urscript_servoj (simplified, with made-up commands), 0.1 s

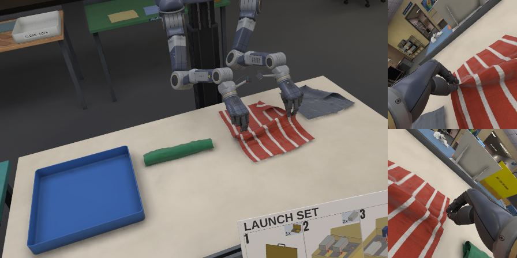R joints 8 43 -31 72 4 -63 22, 675 -108 82, 21 1 -98, 98 4 21, 0, tips 15 43 124, 24 50 126, 6 49 124, -10 43 56, -22 42 51. L joints -40 46 49 76 -28 -58 -9, 663 118 83, 21 1 -98, -98 -4 -21, 0, tips 15 -39 125, 25 -49 125, 6 -51 125, -10 -43 56, -22 -42 51. Torso joints 539. Base. Camera 1659 -556 916, -77 19 -60, 31 95 -10
right: servoj([0.1385, 0.7452, -0.5437, 1.2609, 0.0724, -1.1017, 0.3873])
right: rq_move(255)
right: set_thumb([0.015, 0.043, 0.124])
right: set_index([0.024, 0.050, 0.126])
right: set_middle([0.006, 0.049, 0.124])
right: set_ring([-0.010, 0.043, 0.056])
right: set_little([-0.022, 0.042, 0.051])
left: servoj([-0.6998, 0.8032, 0.8633, 1.3277, -0.4874, -1.0084, -0.1527])
left: rq_move(255)
left: set_thumb([0.015, -0.039, 0.125])
left: set_index([0.025, -0.049, 0.125])
left: set_middle([0.006, -0.051, 0.125])
left: set_ring([-0.010, -0.043, 0.056])
left: set_little([-0.022, -0.042, 0.051])
set_torso([0.539])
set_base([0.000, 0.000, 0.0000])

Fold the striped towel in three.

right: servoj([0.1207, 0.7713, -0.5400, 1.2079, 0.0887, -1.1095, 0.3861])
right: set_thumb([0.016, 0.042, 0.123])
right: set_index([0.024, 0.051, 0.126])
right: set_middle([0.006, 0.052, 0.125])
right: set_ring([-0.010, 0.042, 0.058])
right: set_little([-0.022, 0.041, 0.053])
left: servoj([-0.6957, 0.8068, 0.8637, 1.3221, -0.4872, -1.0111, -0.1540])
left: set_thumb([0.017, -0.058, 0.119])
left: set_index([0.022, -0.041, 0.122])
left: set_middle([0.006, -0.044, 0.122])
left: set_little([-0.021, -0.042, 0.051])
